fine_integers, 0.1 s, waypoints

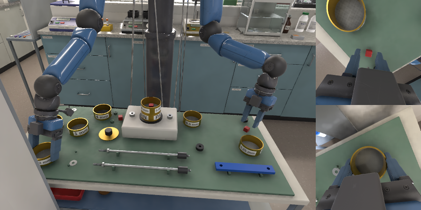R 641 -295 36, 41 -8 -91, -19 -98 0, 75. L 393 419 61, 15 -14 -98, -68 -73 0, 38. Base. Camera 1058 124 547, -83 -9 -56, -12 99 2
64133,-29503,3568,30133,-2954,6613,7550,39259,41912,6113,28407,-11194,2967,3836,0,0,0

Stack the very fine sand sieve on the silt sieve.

63005,-27760,6310,30172,-2935,6522,6567,39193,41979,6145,28363,-11154,2998,3836,23,32,0
